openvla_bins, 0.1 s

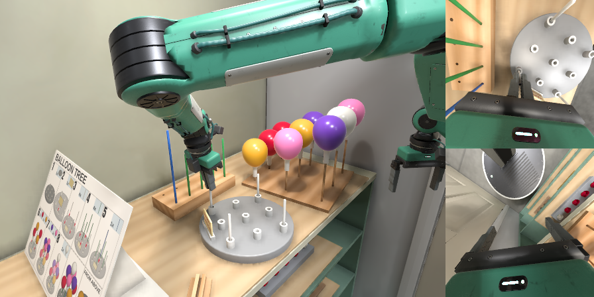R 556 110 818, 5 92 39, -100 5 1, 110. L -38 111 848, 20 85 50, 67 26 -70, 6. Base. Camera 569, -5 -92 -39

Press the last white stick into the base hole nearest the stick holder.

128 128 128 128 128 128 255 128 130 128 128 128 128 0 128 128 128
